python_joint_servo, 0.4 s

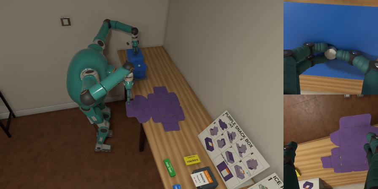R joints 108 109 -68 120 120 -106 -50, 301 -377 303, 0 0 -100, 0 100 0, 126, tips 0 -75 146, 12 74 147, -12 74 147. L joints 63 101 -47 115 105 -86 -44, 376 396 160, 3 -4 -100, -21 98 -5, 13, tips 0 17 129, 12 -13 131, -12 -13 132. Torso joints 477. Base. Camera 284 -1343 1241, 8 72 -69, 100 -6 5
right.servo_j([1.881, 1.900, -1.192, 2.091, 2.099, -1.842, -0.875])
right.gripper.move(0.126)
right.move_thumb(0.000, -0.075, 0.146)
right.move_index(0.012, 0.074, 0.147)
right.move_middle(-0.012, 0.074, 0.147)
left.servo_j([1.098, 1.760, -0.821, 2.008, 1.825, -1.494, -0.770])
left.gripper.move(0.013)
left.move_thumb(0.000, 0.017, 0.129)
left.move_index(0.012, -0.013, 0.131)
left.move_middle(-0.012, -0.013, 0.132)
torso.move(0.477)
base.move(0.000, 0.000, 0.000)

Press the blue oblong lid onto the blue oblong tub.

right.servo_j([1.880, 1.901, -1.193, 2.091, 2.099, -1.841, -0.876])
left.servo_j([1.093, 1.759, -0.823, 2.009, 1.820, -1.488, -0.769])
left.gripper.move(0.000)
left.move_thumb(0.000, 0.003, 0.120)
left.move_index(0.012, 0.001, 0.122)
left.move_middle(-0.012, 0.000, 0.123)
